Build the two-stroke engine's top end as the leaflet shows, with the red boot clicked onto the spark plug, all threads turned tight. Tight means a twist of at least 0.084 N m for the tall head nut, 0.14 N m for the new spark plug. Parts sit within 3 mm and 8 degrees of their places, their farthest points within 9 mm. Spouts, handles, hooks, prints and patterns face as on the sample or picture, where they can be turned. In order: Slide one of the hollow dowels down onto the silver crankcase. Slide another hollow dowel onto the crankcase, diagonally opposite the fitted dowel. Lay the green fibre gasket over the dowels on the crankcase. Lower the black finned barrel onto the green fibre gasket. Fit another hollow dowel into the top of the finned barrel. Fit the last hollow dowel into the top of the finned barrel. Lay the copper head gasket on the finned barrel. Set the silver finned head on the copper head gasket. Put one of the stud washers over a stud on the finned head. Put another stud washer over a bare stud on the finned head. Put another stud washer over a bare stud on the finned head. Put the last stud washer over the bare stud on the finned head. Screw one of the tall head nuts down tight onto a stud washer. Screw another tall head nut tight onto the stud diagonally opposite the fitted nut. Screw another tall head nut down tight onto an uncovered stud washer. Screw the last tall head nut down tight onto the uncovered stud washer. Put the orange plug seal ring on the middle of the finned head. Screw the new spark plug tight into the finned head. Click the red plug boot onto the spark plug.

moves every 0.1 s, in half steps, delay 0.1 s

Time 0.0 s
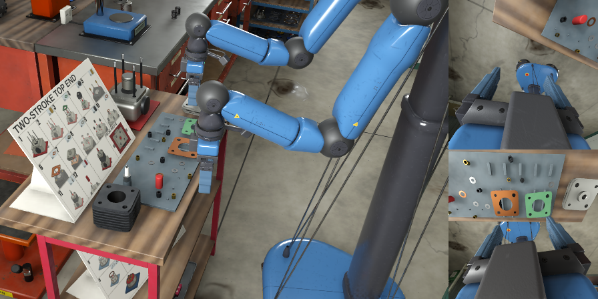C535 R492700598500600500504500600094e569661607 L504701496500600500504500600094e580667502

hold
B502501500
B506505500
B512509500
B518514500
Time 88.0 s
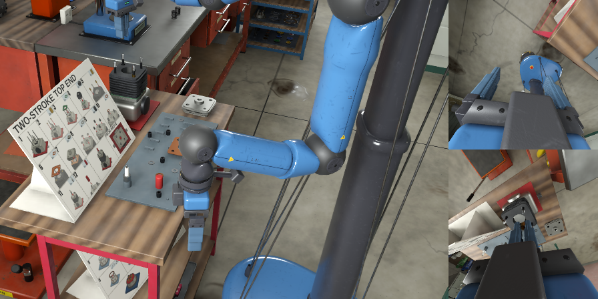C535 R429675645501600500554500584010e502622614 L498698447500600500487500599094e569662478

hold
hold
hold
R500504500 L500504500
R500516500e500518500 L500518500e500518500
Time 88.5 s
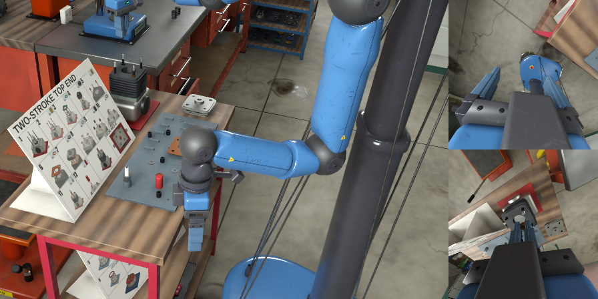C535 R429675645500600500554500584010e502622614 L498698447500600500487500599094e568662478

R502532500e500536500 L502534500e500536500
R502544500e500544500 L500542500e502544500
R500544500e500540500 L500544500e502542500
R500538500e500540500 L500538500e500540500
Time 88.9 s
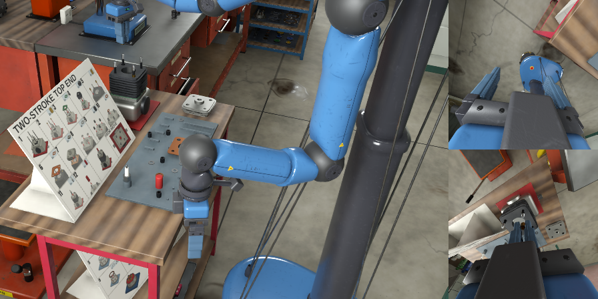C535 R429682645500600500554500584010e502628614 L498705447500600500487500599094e569668478

R500524500e498532500 L500524500e498534500
hold
hold
hold
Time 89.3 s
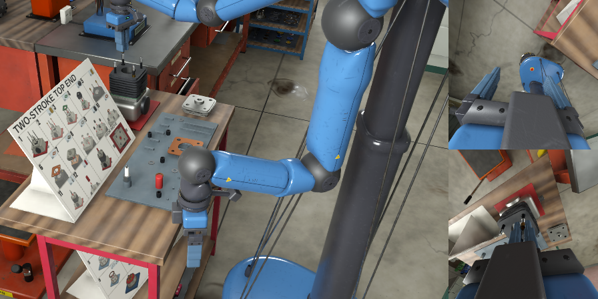C535 R429687645500600500554500584010e502635614 L498711447500600500487500599094e568675478

hold
hold
R500506500
R500510500
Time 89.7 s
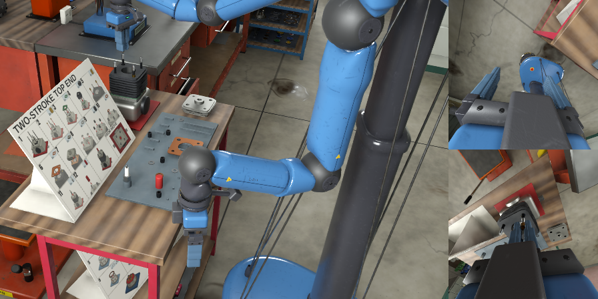C535 R429687645500600500554500584010e502635614 L498711447500600500487500599094e568674478

R502512500
R502514500
R500518500
R500520500
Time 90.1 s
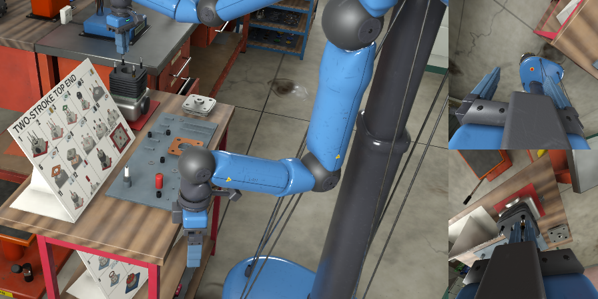C535 R429690645500600500554500584010e502635614 L498711447500600500487500599094e568674478

R500524500
R500528500 L500500500
R500524500
R500518500
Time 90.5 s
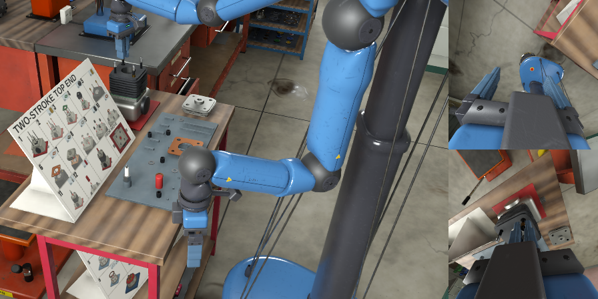C535 R429695645500600500554500584010e502635614 L498711447500600500487500599094e568674478

hold
hold
hold
R500500500
hold
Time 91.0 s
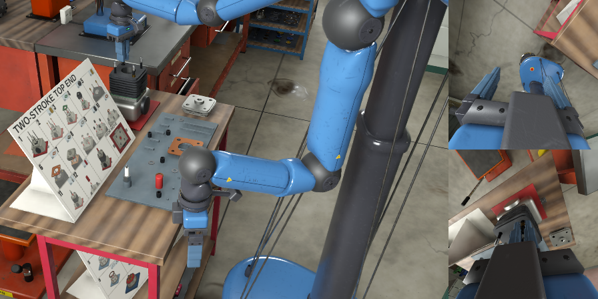C535 R429697645500600500554500584010e502635614 L498711447500600500487500599094e568674478

hold
hold
R500500500500500500510
R500500500500500500506
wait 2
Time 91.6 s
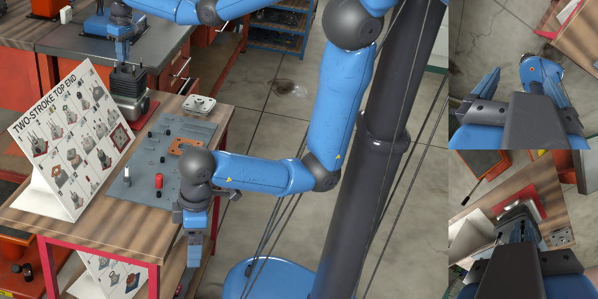C535 R429697645500600500554500584012e502635614 L498711447500600500487500599094e568674478

hold
R500496500
R500492500
R500488500
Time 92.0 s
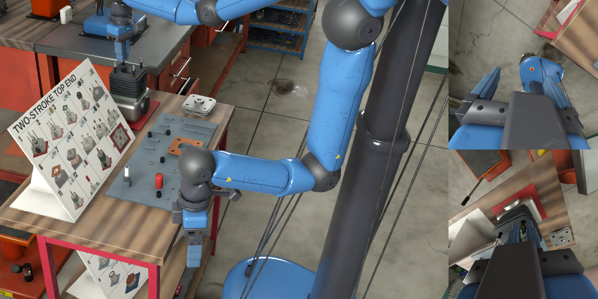C535 R429696645500600500554500584016e502635614 L498711447500600500487500599094e568674478

R500486500
R500490500
hold
hold
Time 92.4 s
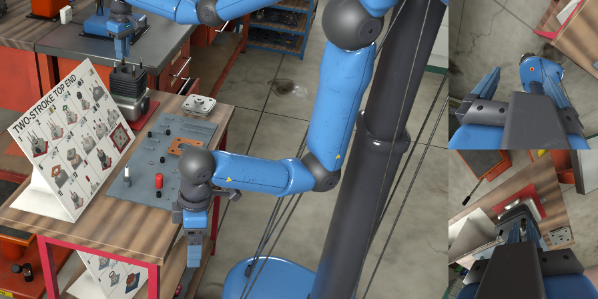C535 R429694645500600500554500584016e502635614 L498711447500600500487500599094e568674478

R502500500500500500493
hold
hold
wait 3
R500510500
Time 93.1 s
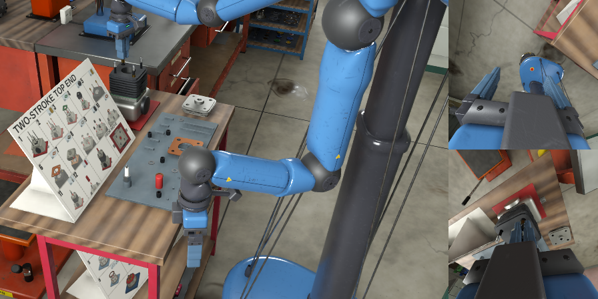C535 R429694645500600500554500584008e502635614 L498711447500600500487500599094e568674478

R500520500
R500528500
R500538500
R500548500
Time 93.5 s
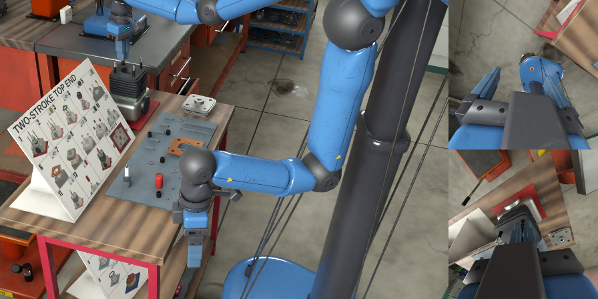C535 R429696645499600500554500584008e502634614 L499711447500600500487500599094e568674478

R500548500
R500538500
hold
hold
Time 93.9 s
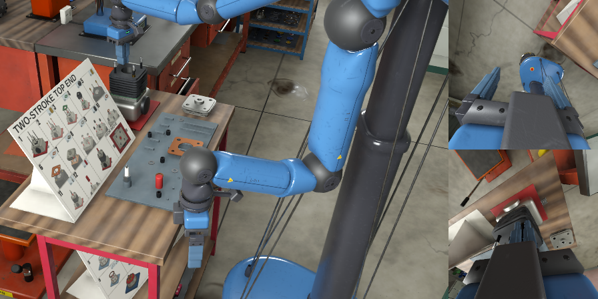C535 R429700645499600500554500584008e501634614 L499711446500600500487500599094e569674478

hold
R502512500500500498510
R500490500500500498532
R500452500
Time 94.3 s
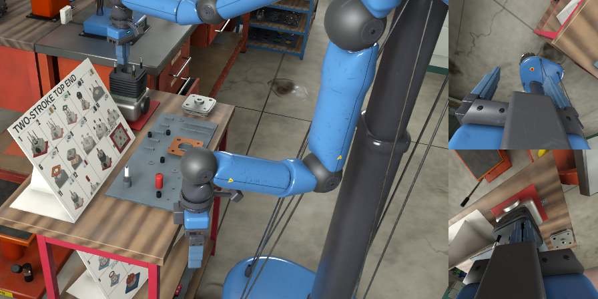C535 R429700645499600501554500584008e502634614 L499711446500600500487500599094e569674478

R505420493500498500500
R535438470500494500500
R561472445500490500500
R571494432500490504500
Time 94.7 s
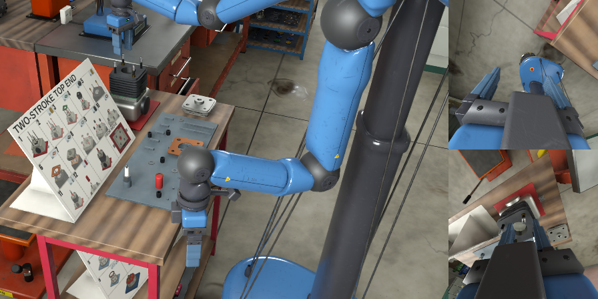C535 R431688643500600501552500585040e505639612 L498711447500600500487500599094e568674478

R573500432503490512500
R575506430506490517500
R577506428508488519500
R579516427506488515500
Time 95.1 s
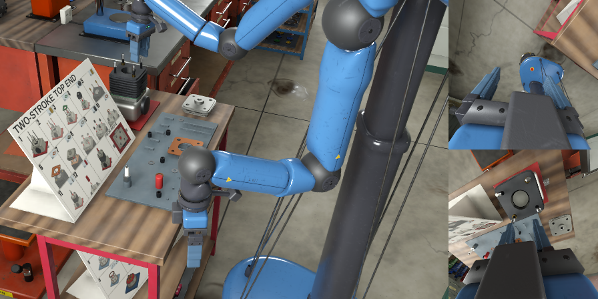C535 R447687628491600503545501589040e522658602 L498711447500600500487500599094e568674477

R577534428501488506500
R573554432497488494500
R566570441496490484500
R563580447494490479500
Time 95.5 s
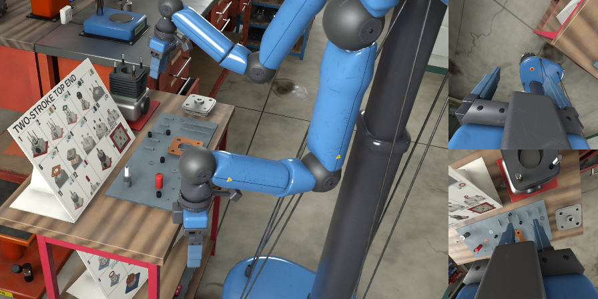C535 R463694613485599504537502593040e542669592 L498711447500600500487500599094e568674478

R561580447494488479500
R561580447496488484500
R559578448499490492500
R555576452500490498500
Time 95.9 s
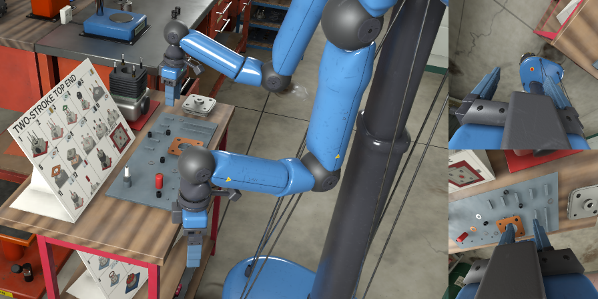C535 R477712601499600500529500596040e554673587 L498711447500600500487500599094e568674478

R551572454500490500500
R540558464498492500500
R528538475
R515520486500498500500
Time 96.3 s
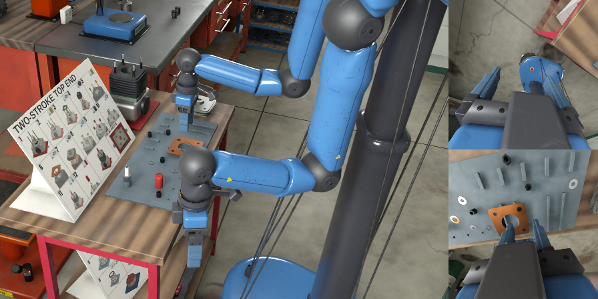C535 R488727591500600500522500597040e567674585 L498711447500600500487500599094e568674478

R506508495
hold
hold
hold
hold
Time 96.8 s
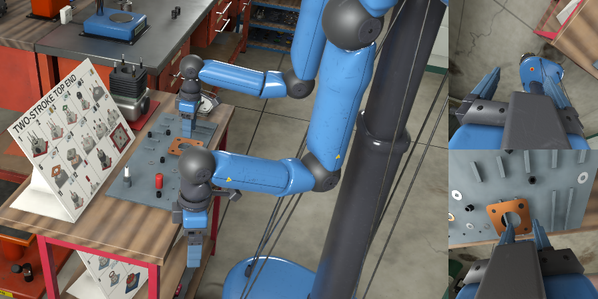C535 R490730589500600500522500598040e569674584 L498711447500600500487500599094e568674478

hold
R500512500
R500524500
R500534500
R500540500
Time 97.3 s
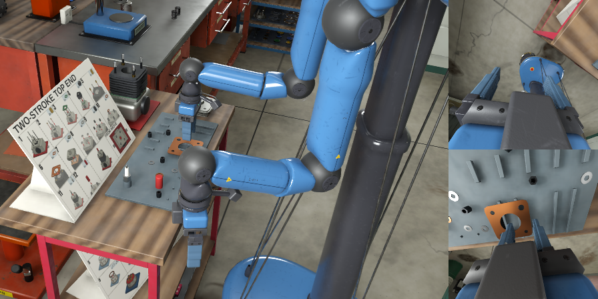C535 R489733589500600500522500598040e569674584 L498711447500600500487500599094e568674478

R500534500
R500520500
R500508500
hold
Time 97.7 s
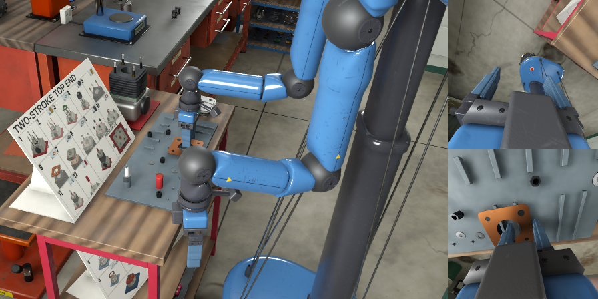C535 R489739589500600500522500598040e569674585 L498711447500600500487500599094e568674478

hold
R500500500500500500460
hold
hold
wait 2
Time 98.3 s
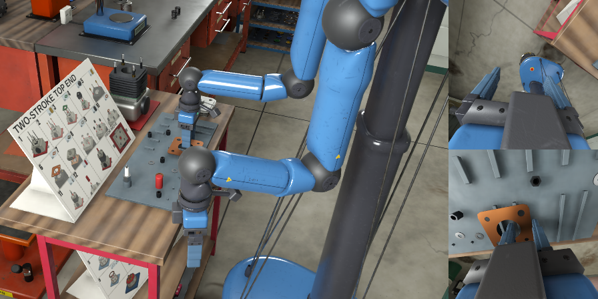C535 R489740589500600500522500598030e569674584 L498711447500600500487500599094e568674478

hold
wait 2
R498484502
R493466509
R476446525
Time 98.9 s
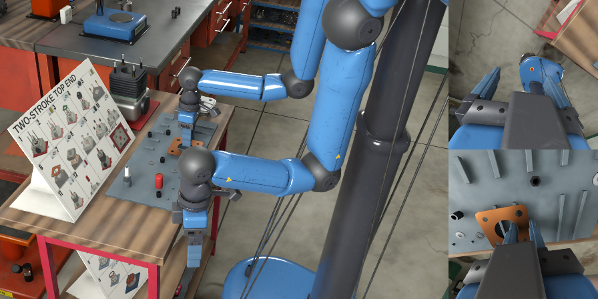C535 R489738590500600500522500598026e569674585 L498711447500600500487500599094e568674478

R460432540500502500500
R449426550
R447424554
R448420556
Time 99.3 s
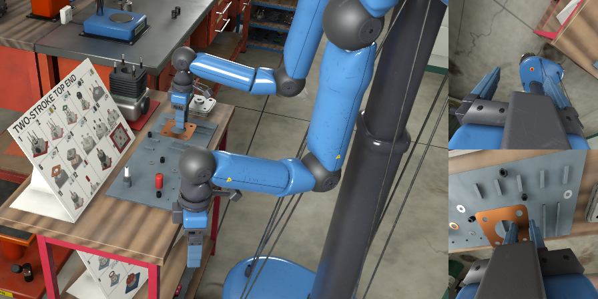C535 R481725597500600500522500597026e560674586 L498711447500600500487500599094e568674478

R446420556500502502500
R445420554501502506500
R445420554503500512500
R444420556506500517500
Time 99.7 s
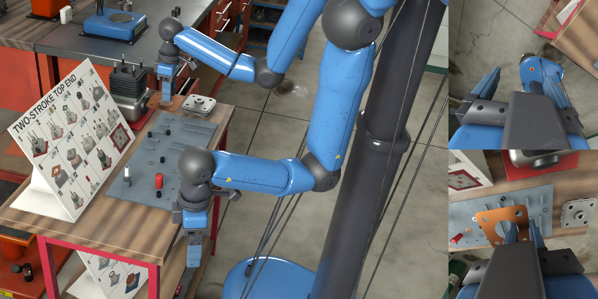C535 R469707610498600500523500597026e545670591 L498711447500600500487500599094e568674478

R442422556508500519500
R442422556508502517500
R440428559505502514500
R436452565500500500500
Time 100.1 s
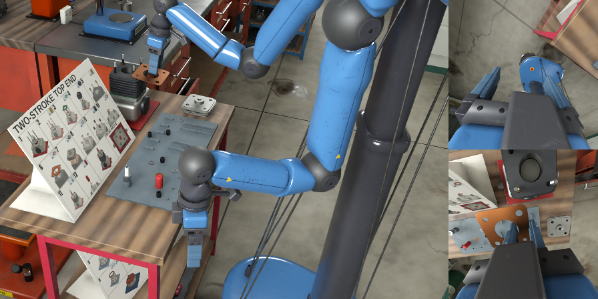C535 R457690622485599505524498597026e534666597 L498711447500600500487500599094e568674478

R435480569497500486500
R442510564494502479500
R452530555492502477500
R462532542494500485500
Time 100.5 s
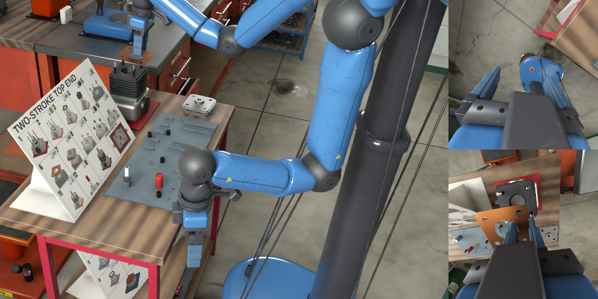C535 R443685637493600503524499597026e517653606 L498711447500600500487500599094e568674478

R475522527497500494500
R487512513
R496504504
hold
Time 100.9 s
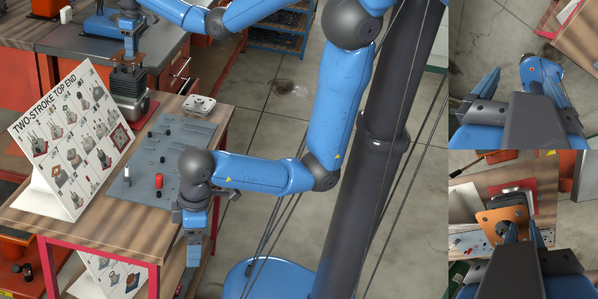C535 R437690644501600500524500597026e509644612 L498711447500600500487500599094e568674478

hold
R500504500
R500508500500498500500
R502510500
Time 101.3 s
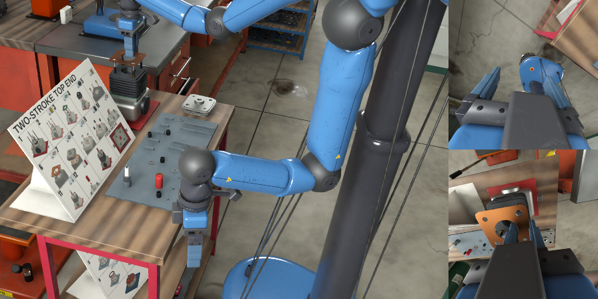C535 R437691644500600500524500597026e509644612 L498711447500600500487500599094e568674478

R502512500
R502518500
R500522500
R500528500
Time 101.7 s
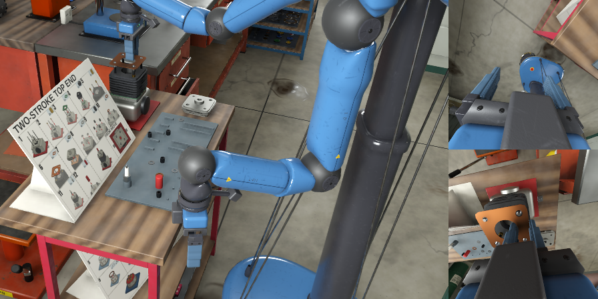C535 R437694644500600500524500597026e509644612 L498711447500600500487500599094e568674478

R500532500
R500526500
R502518500
hold
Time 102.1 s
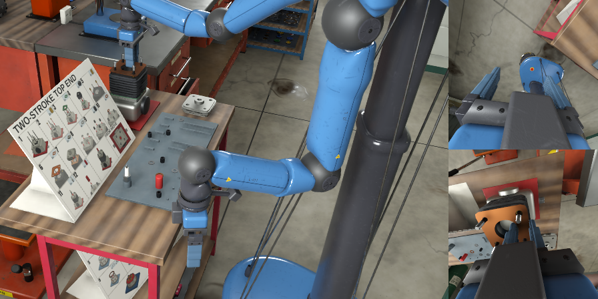C535 R437700644500600500524500597026e510645611 L498711447500600500487500599094e568674478

R502502498
hold
hold
R500502500500500500510
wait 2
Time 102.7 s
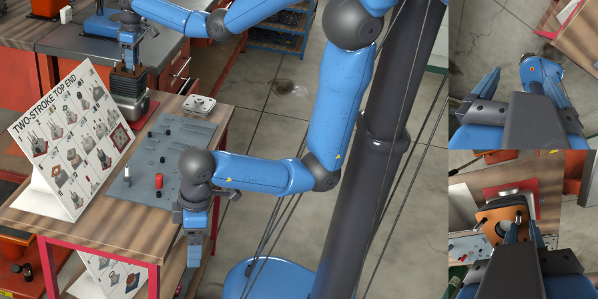C535 R437701644500600500524500597026e510645611 L498711447500600500487500599094e568674478

hold
hold
hold
hold
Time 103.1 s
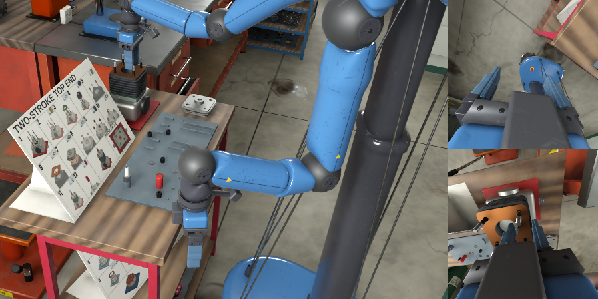C535 R437702644500600500524500597036e510645611 L498711447500600500487500599094e568674478

R500482500
R502462500500500500510
R506438501
R516426502
